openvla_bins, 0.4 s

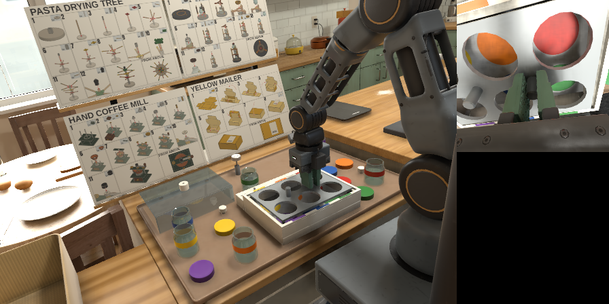R 226 79 898, 14 90 40, 89 -29 35, 13. Base. Camera 552, -13 -90 -41

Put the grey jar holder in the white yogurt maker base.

129 135 131 128 128 128 18 128 128 128
